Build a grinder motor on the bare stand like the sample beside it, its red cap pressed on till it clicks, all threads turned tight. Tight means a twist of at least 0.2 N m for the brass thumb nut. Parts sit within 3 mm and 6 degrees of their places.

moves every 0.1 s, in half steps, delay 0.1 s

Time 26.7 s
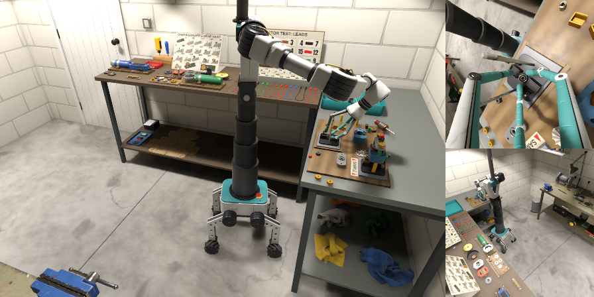C533 R632687567447582521576557470033t500477699i520511700m480512699e601596500

hold
R498498501
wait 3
R498498501
hold
hold
Rt500505500i495497500m504498500
Rt500510500i490494500m509495500
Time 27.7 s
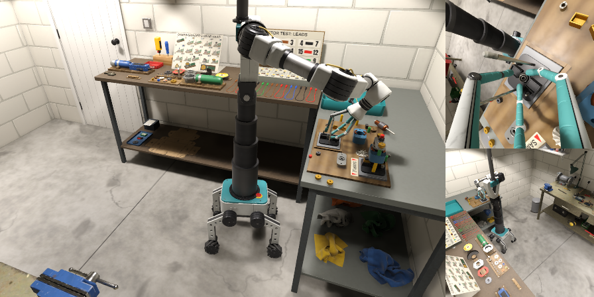C533 R632687567447582521576558470033t500477699i520511700m480512699e601596500

Rt500510500i495497499m510494500
Rt500504500i495497499m504498500
hold
Rt500504499i492496498m504497498
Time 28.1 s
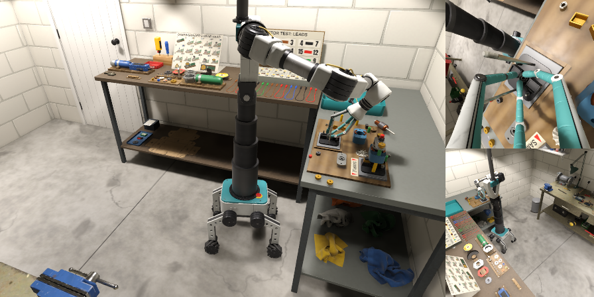C533 R632687567447582521576558470013t500487699i512507699m489507699e601596500

Rt500502500i500500501m501499500
Rt500502499i498499499m503498499
Rt500507498i493496497m509495497
Rt500499501i501501501m500500501
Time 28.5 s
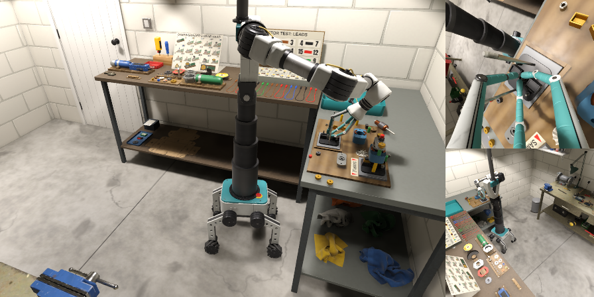C533 R632687567447582521576558470008t500489699i509505699m490505699e601596500

R498500501
R498506501
R497510502
R498514504m498501501
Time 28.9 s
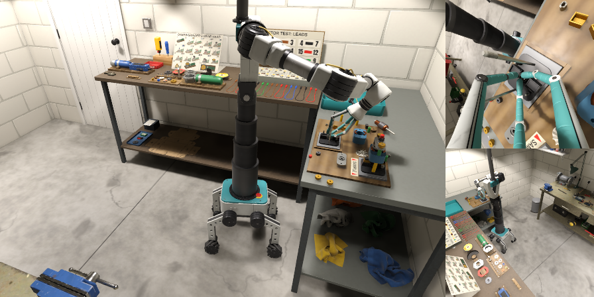C533 R632687567447582522576557470008t500489700i509505699m491504699e601596500

R495518503m498502501
R495520503i502502501m498503501
R492522503m498504502
R491524504i503504502m498505503
